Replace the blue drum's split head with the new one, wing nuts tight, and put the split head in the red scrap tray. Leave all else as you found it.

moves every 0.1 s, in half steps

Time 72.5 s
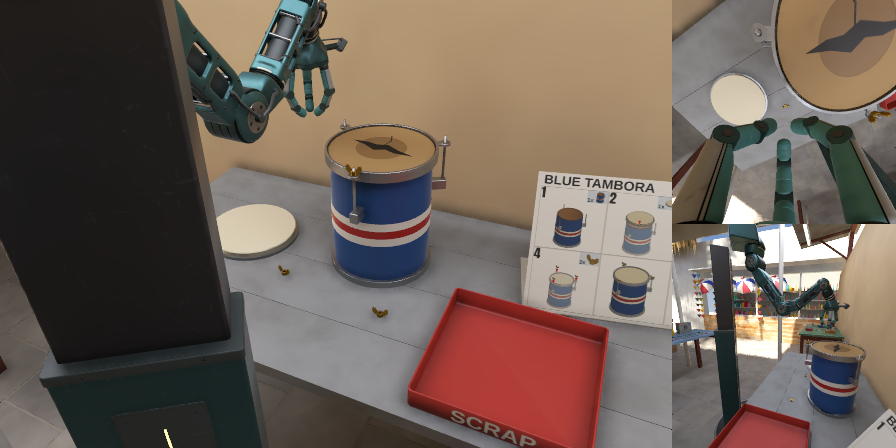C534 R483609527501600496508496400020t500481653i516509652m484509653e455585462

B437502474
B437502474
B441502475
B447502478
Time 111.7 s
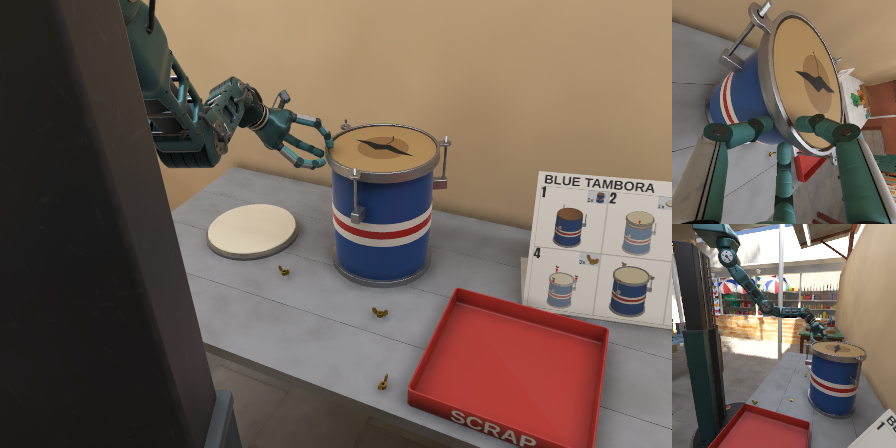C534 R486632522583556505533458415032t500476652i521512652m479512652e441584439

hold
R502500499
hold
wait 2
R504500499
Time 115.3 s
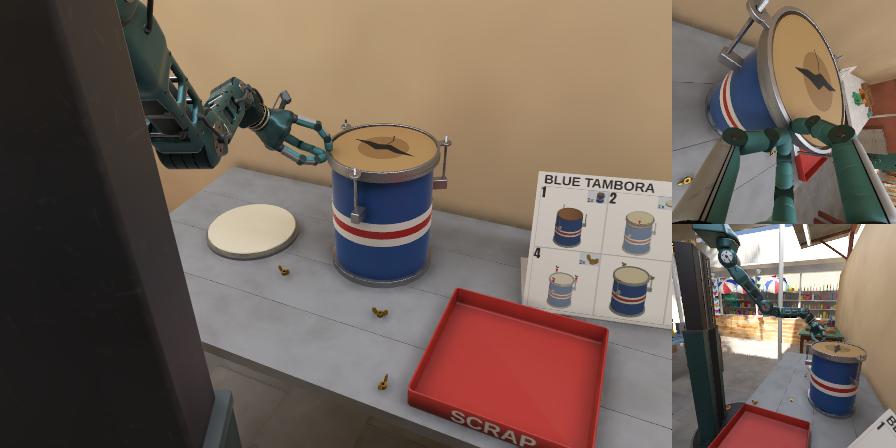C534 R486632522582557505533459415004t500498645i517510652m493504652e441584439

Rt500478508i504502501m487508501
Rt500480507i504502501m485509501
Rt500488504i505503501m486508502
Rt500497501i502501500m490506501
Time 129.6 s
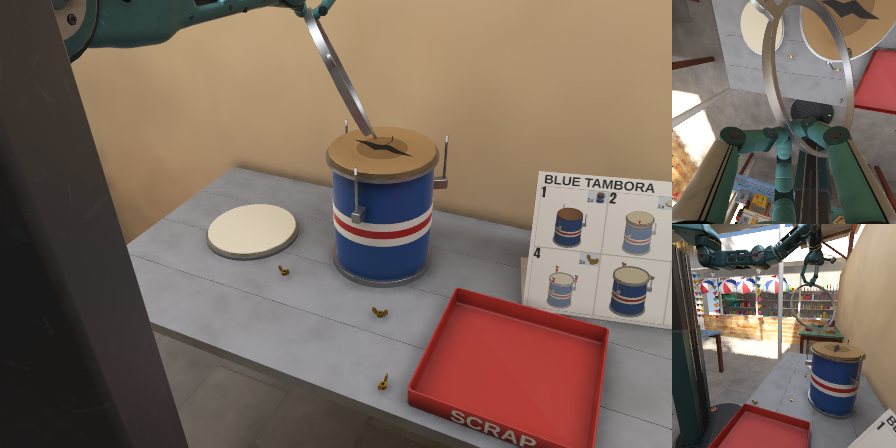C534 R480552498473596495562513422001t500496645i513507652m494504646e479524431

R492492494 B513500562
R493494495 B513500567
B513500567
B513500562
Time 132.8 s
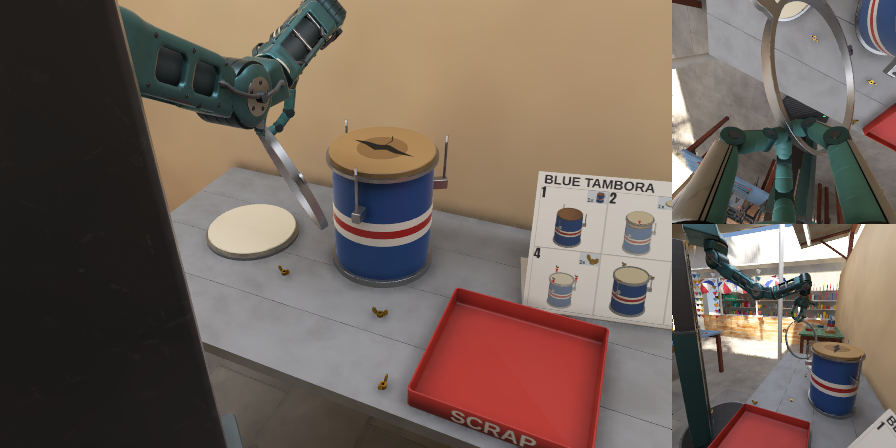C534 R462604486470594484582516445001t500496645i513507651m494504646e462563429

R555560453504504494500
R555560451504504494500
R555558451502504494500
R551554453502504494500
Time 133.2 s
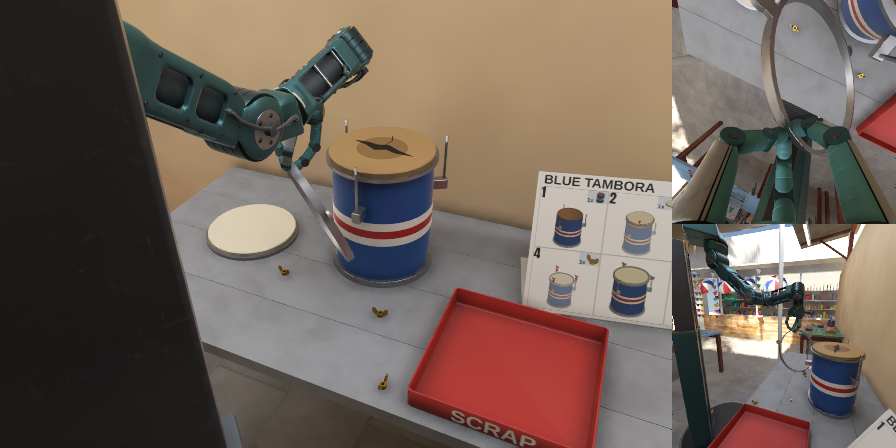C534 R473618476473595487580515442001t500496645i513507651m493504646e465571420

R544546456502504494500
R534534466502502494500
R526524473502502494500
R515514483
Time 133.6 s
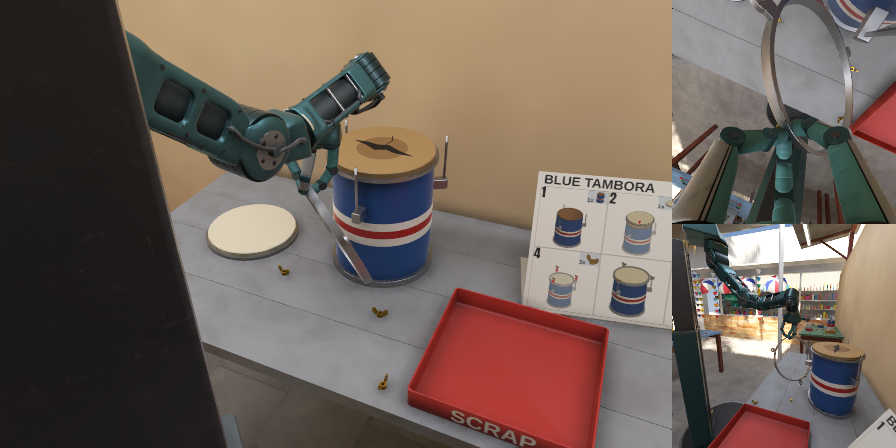C534 R481626469475596489579514441001t500496645i513507651m493504646e468575414

hold
hold
hold
hold
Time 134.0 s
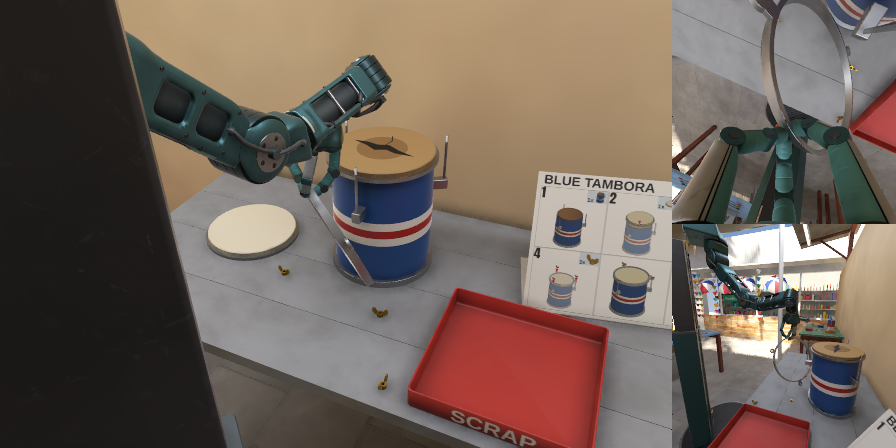C534 R481626469475596489579514441001t500496645i513507651m493504646e468575413

hold
R500496502
hold
hold
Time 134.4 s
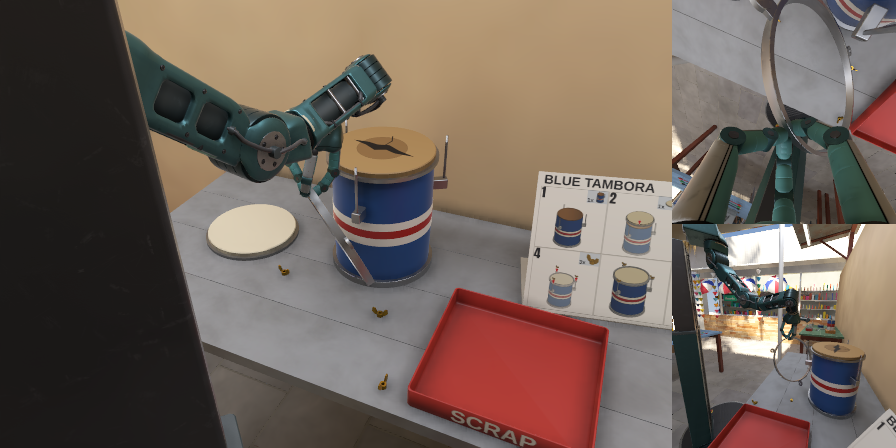C534 R481626469475596489579514441001t500496645i513507651m493504646e468575414

hold
hold
hold
hold
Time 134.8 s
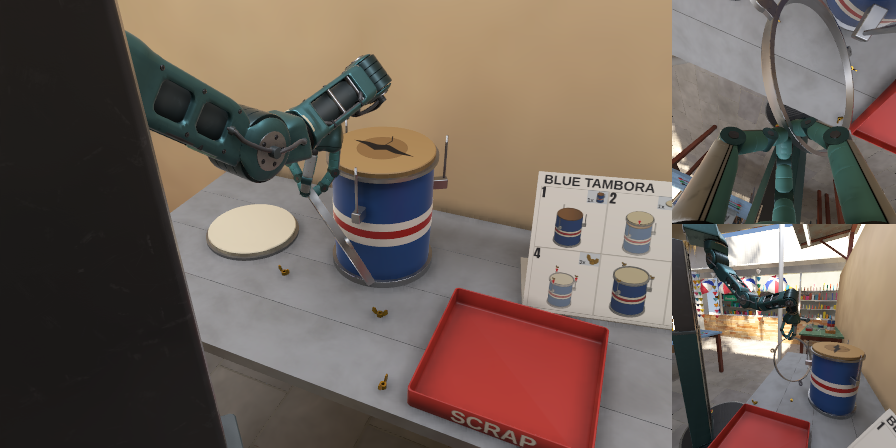C534 R481626469475596489579514441001t500496645i513507651m493504646e468575414

R498508498
R498522498
R496538496
R490546493502502496500
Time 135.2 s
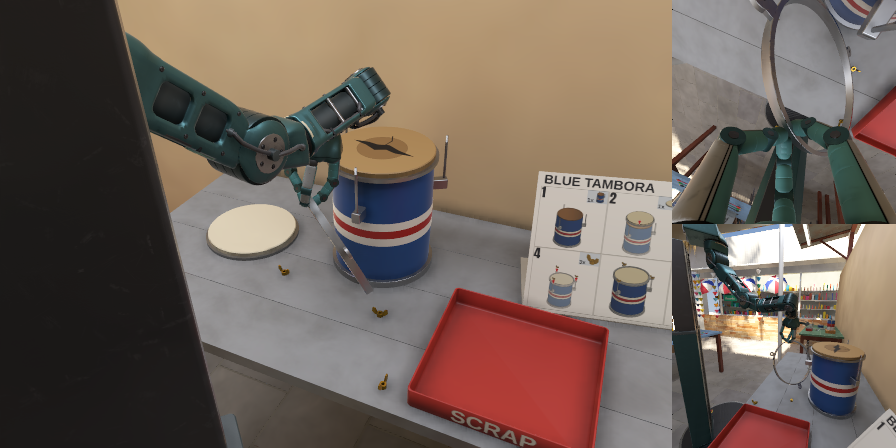C534 R480632469475596489579514441001t500496645i513507651m493504646e467576413

R471538486505502488500
R451524479509500482500
R432518470511500477500
R420522464512500473500
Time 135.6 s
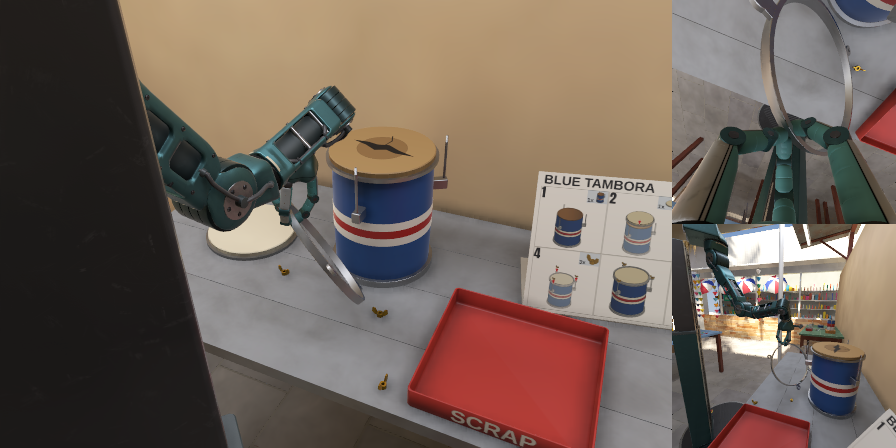C534 R469639464487599494580507441001t500496645i513507651m493504646e456588404

R416530461514500473500
R420536466514500473500
R424542468514500473500
R428548468514500471500
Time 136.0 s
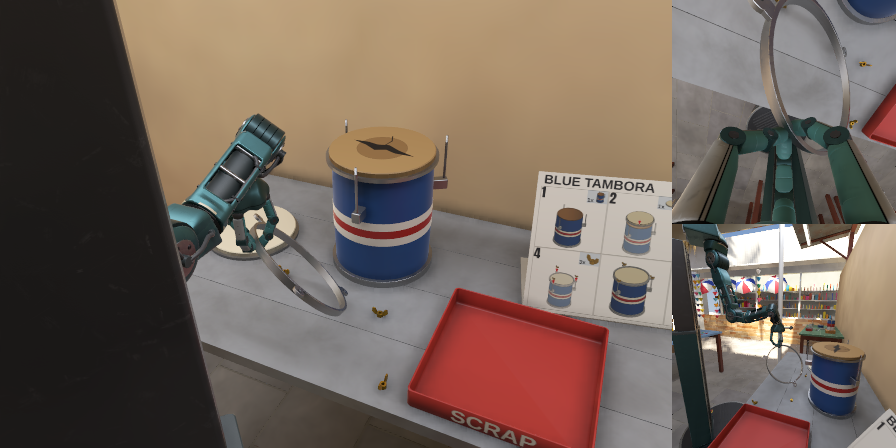C534 R452648457506600503581496441001t500496645i513507652m493504646e439599387

R439556473514500469500
R453560477514500469500
R467566484516500467500
R479574489516500465500
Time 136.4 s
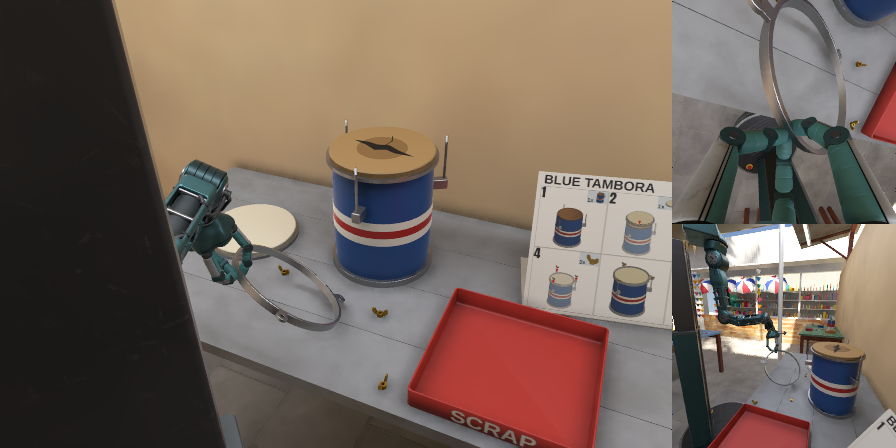C534 R444660453526596511579486440001t500496645i513508652m493504646e430602371

R486580493516500465500
R488584495516500467500
R490588495516500469500
R494590496516500471500
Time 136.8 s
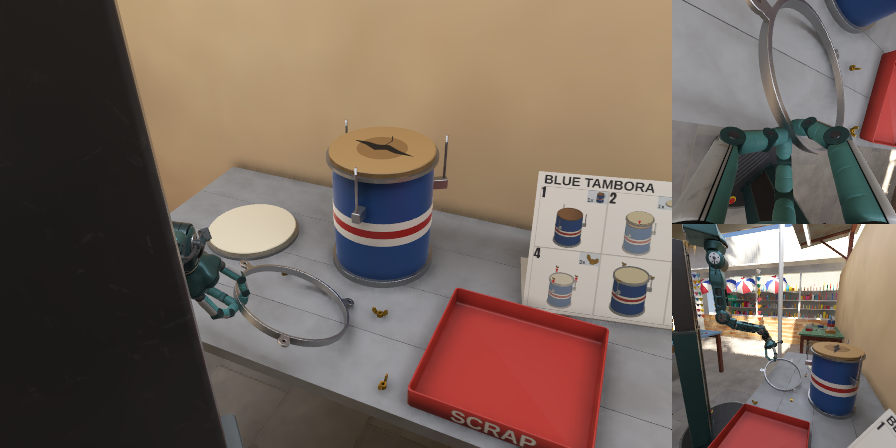C534 R442681451549585520573473437001t500496645i513508652m493504646e428603367

R496584498513498475500
R496576500509498480500
R498566502507500488500
R500556502504500494500
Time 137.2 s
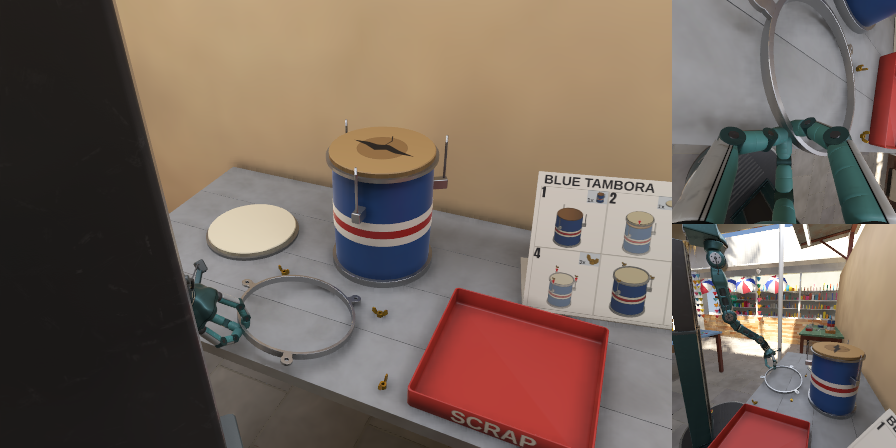C534 R442697452558577525570468436000t500496645i512507651m494504646e427602376

R502540500502500496500
R500524498502500496500
R498514498i465480466
R498508498
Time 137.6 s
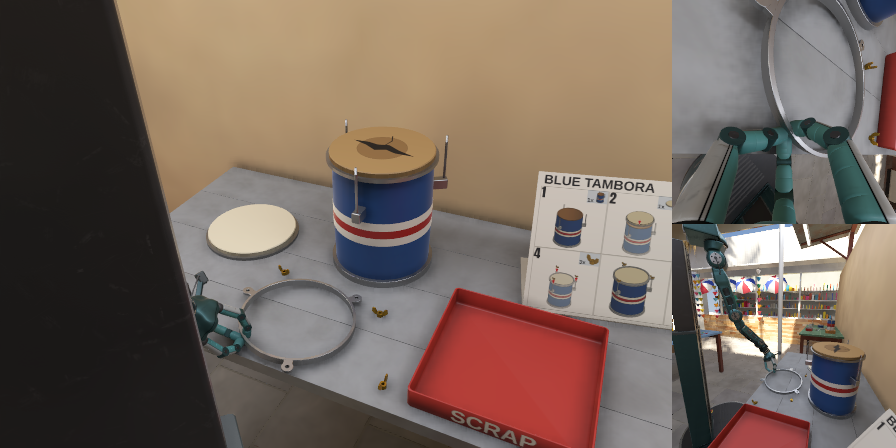C534 R442703452559576526570467436000t500496645i512507651m494504646e425600386

hold
R500498500500500500500
hold
R500496500502500502500
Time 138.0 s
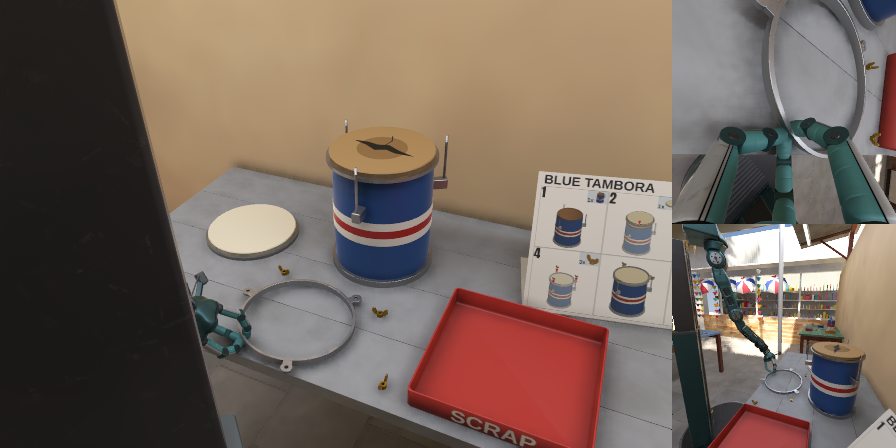C534 R441703452559576526570467437000t500496645i512507651m494504646e425600387

hold
hold
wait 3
R502498500
R504498498
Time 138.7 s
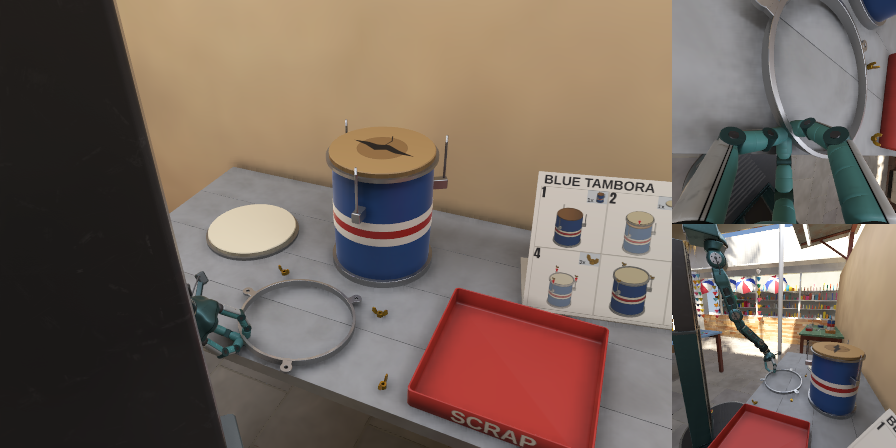C534 R441703452558577526570468436000t500496645i512507651m494504646e425600386

hold
hold
hold
Rt500514490i469482471m524486479
R502498502t500513492i470483474m523487482
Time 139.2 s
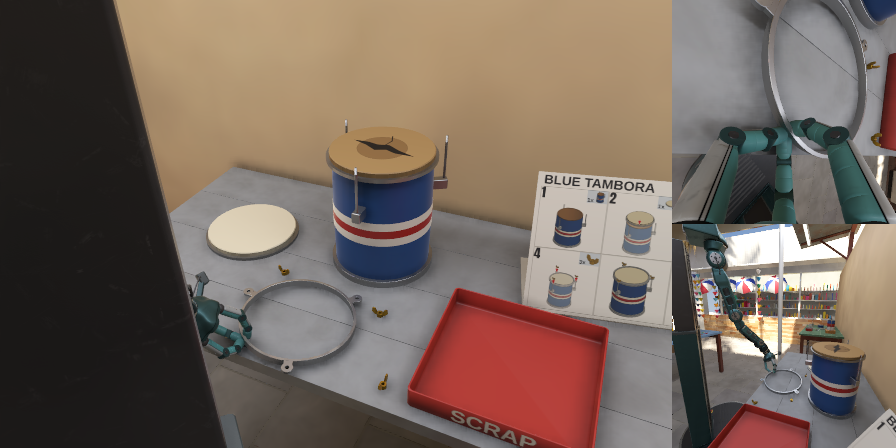C534 R442703451558577526570468436000t500496645i512507651m494504646e426600386

R500496500t500507496i477487482m516491489
Rt500494503i493496495m501499500
R498494498t500482507i507504501m488507506
R496494498t500485507m489506506
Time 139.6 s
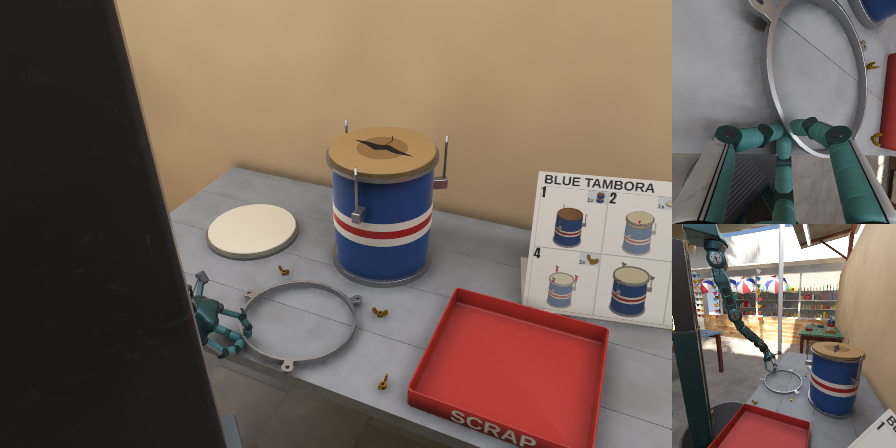C534 R442703452558577526570468436008t500490648i514508651m491505648e426600385

R494494496t500481505i511506501m484509505
R492494496t500491502i505503501m492505502
R488494493t500487502i506504501m488507501
R486494491498500500500t500489501i504502500m489506500
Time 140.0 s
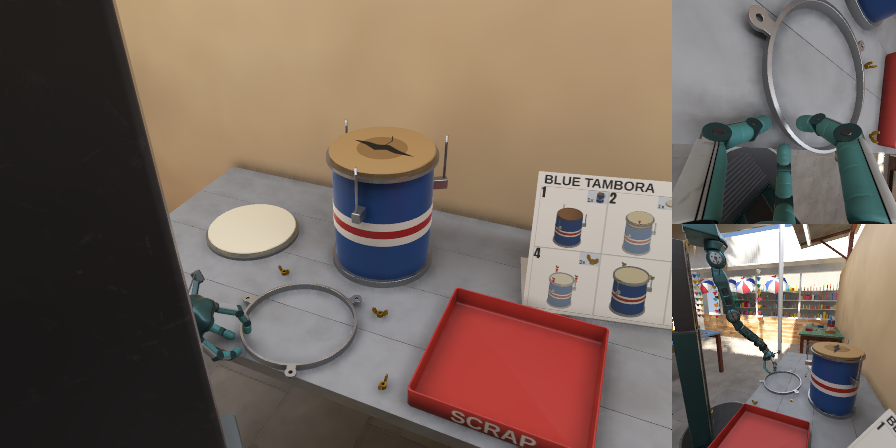C534 R440701451558577527570469436036t500474653i522513652m477513653e425601382

R488490493t500490500m493504500
R492486496m500500499
R496490498t500502500m504498500
R498496500t500505500
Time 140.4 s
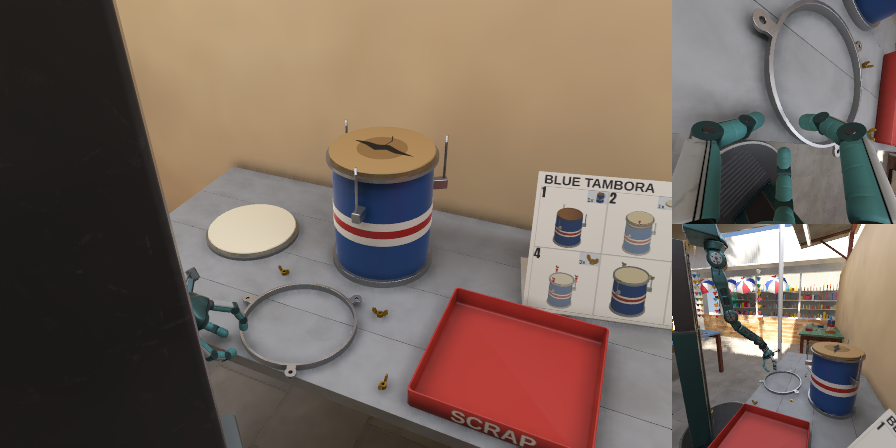C534 R438699450558577526570468437047t500466653i525515652m473516653e426601378

Rt500506500
hold
hold
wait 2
R498500500
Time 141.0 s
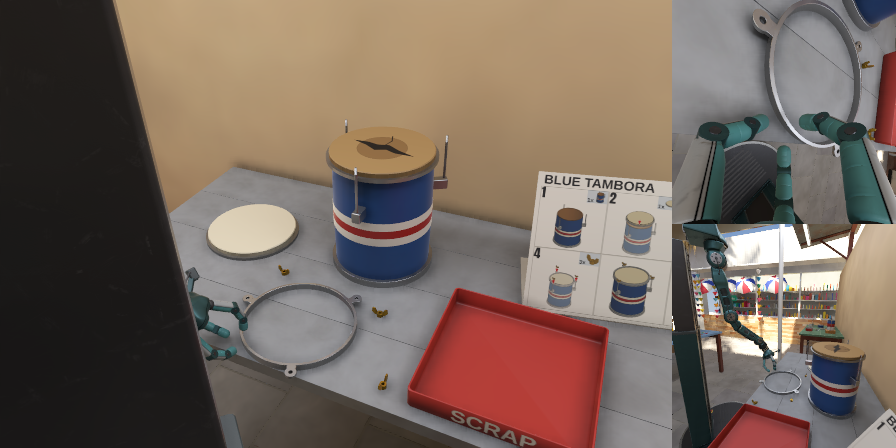C534 R438699450558577526570468437043t500471653i525515652m474515653e426601378

hold
hold
hold
R502492500
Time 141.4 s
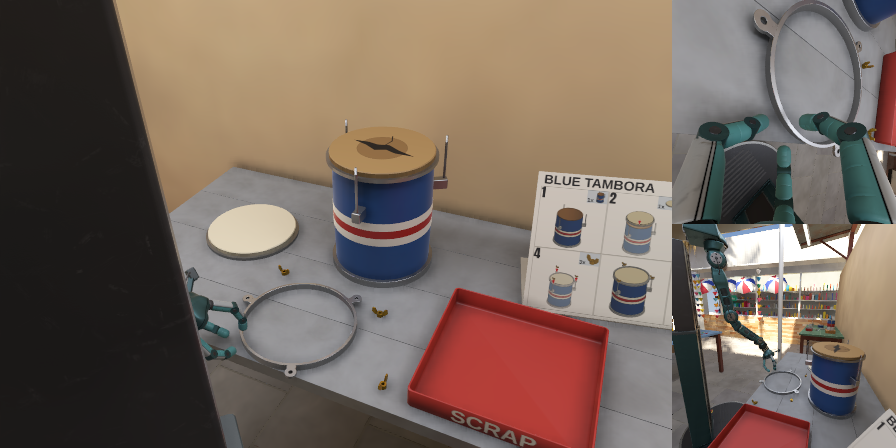C534 R438699450558577526570468437043t500471653i525515652m474515653e426601378

R502480500498500502500
R502460504498500506500
R503440514496500508500t500499500i501501500
R512434539496502498500
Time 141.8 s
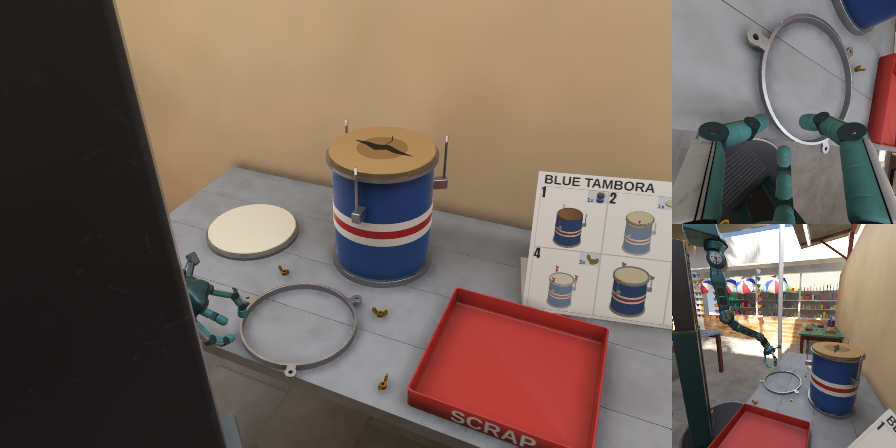C534 R438691451556579525571469437043t500471653i526515652m474515653e427602372

R524436565499504484500t500498500m499501500
R532436580501506476500i501501500
R534436578501506476500t500498500m498501500
R536430572503508476500i501501500
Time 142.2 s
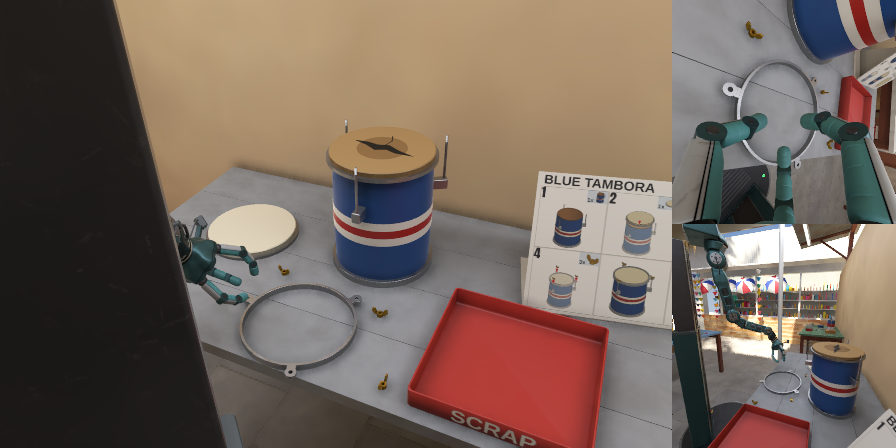C534 R445675468568569522563459434047t500468653i527516652m473516653e426601382

R536424566505510476500t500498500i502501500
R535422562505512478500
R535420558505514478500m499501500
R535416556507516476500
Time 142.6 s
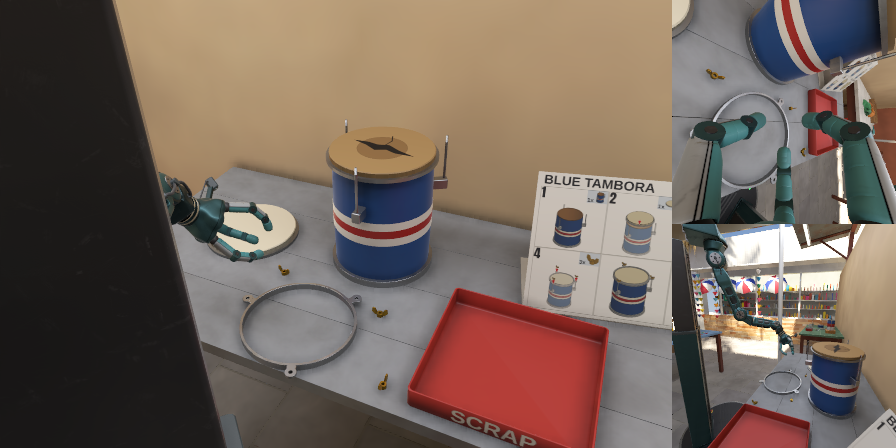C534 R454657481581556518549452427050t500467653i529517652m472516653e424597394

R533414550507516478500t500499500i501501500m498501500
R532410546509516478500
R532408540509516478500t500498500i502501500
R526416531509516482500
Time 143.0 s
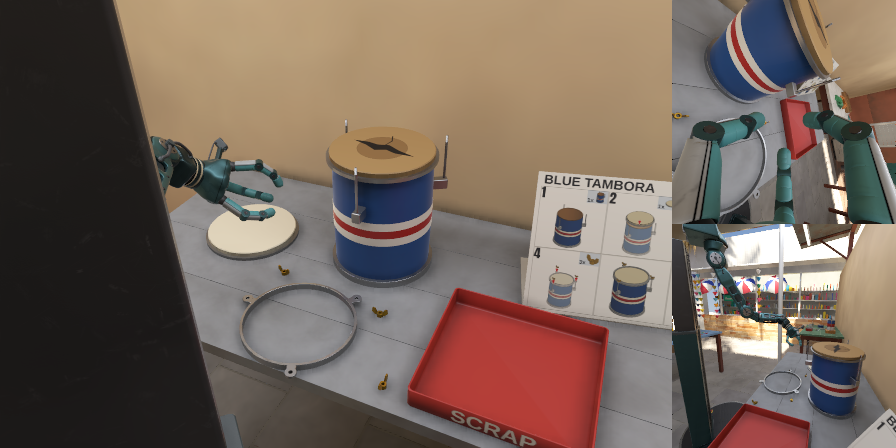C534 R461638490590542511532451419053t500465653i530517652m470517653e423593404

R523426525509516484500
R517444519507512486500
R511460513505508490500
R504480506
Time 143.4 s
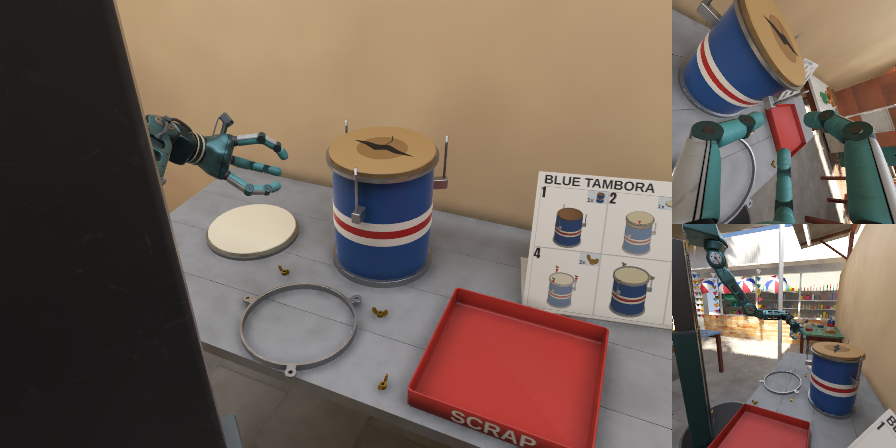C534 R464627494594534505522453415054t500465653i531518653m470517653e422589411

hold
R500500498
hold
hold
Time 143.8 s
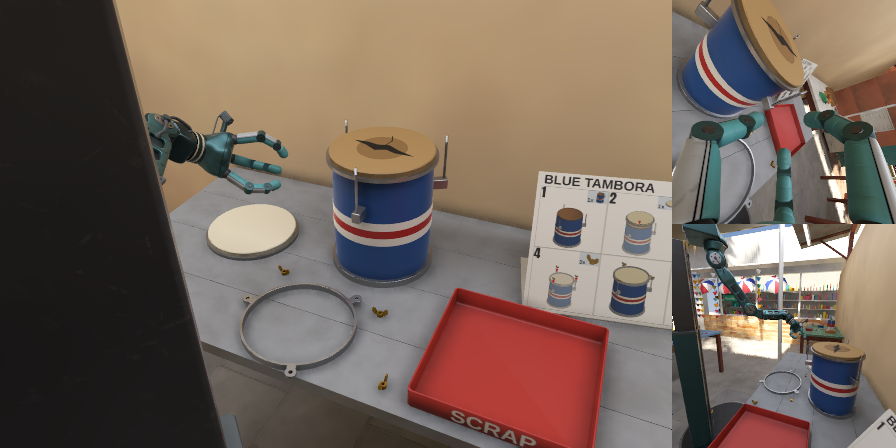C534 R464626493594534505522453415054t500465653i531518653m470517653e422589411

B508500495
B522500487
B537499478
R498506512 B549499472
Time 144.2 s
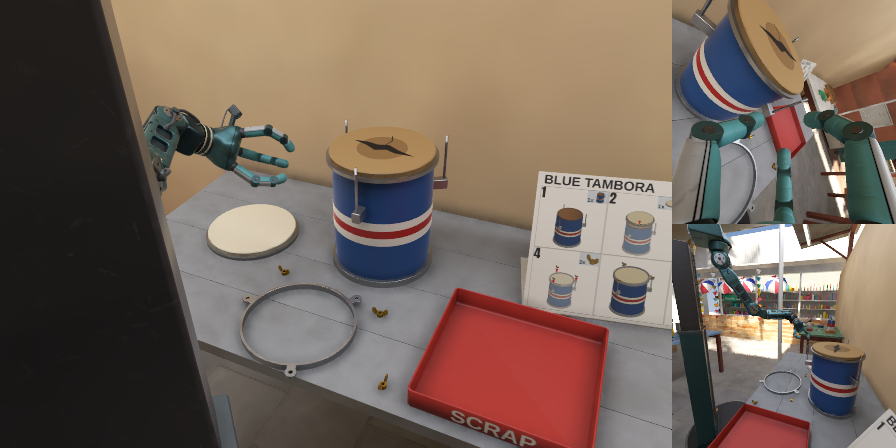C534 R468626501594534501518453413054t500465653i531518653m470517653e422589419

R498506514500502500500 B557498468
R500504508 B560498466
R502502500500500500500 B557498467
B549499472
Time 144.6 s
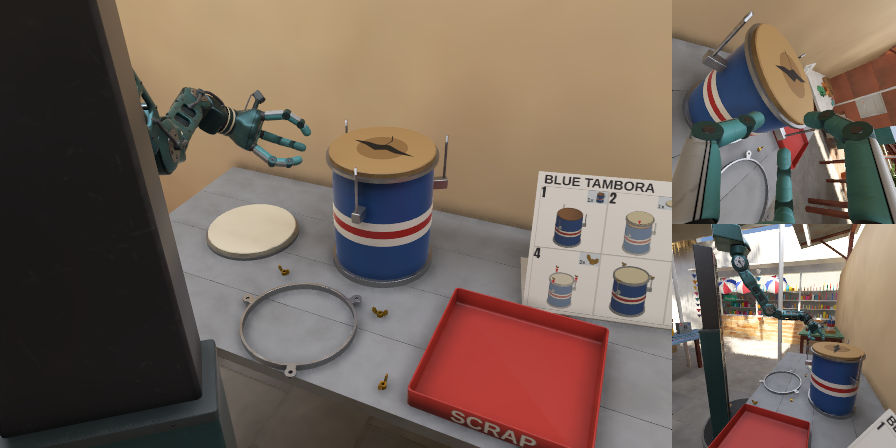C534 R475627523594534491509453412054t500465653i531518653m470517653e422589444

B538499478
R501496494 B524500486
R499496494 B510500494
hold
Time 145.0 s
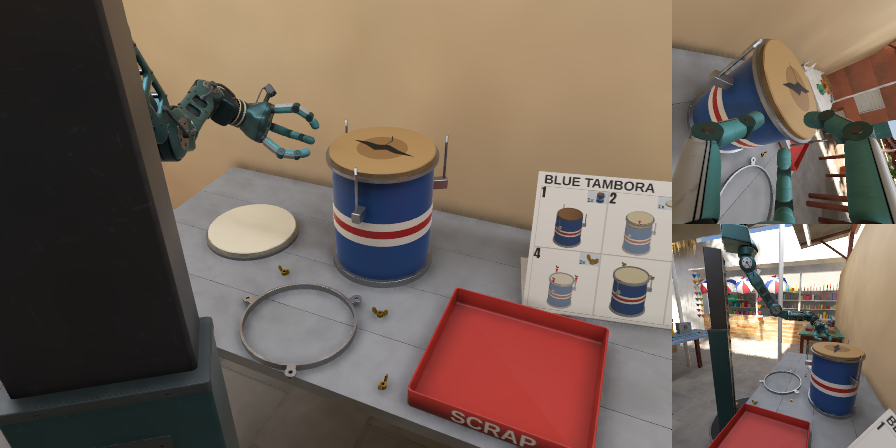C534 R479627530593534488506453412054t500465653i531518653m470517653e422589455

hold
hold
hold
hold
